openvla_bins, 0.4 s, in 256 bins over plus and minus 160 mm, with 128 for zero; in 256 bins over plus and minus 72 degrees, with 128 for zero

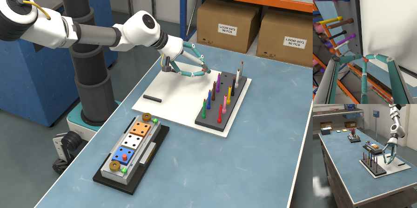R 164 -117 1158, 73 37 58, -52 -26 81, 13, tips 0 -17 200, 10 4 198, -10 4 198. Base. Camera 754, -5 -74 -67

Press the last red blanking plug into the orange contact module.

141 124 124 167 146 160 0 128 128 128 128 128 128 128 128 128 128 128 128
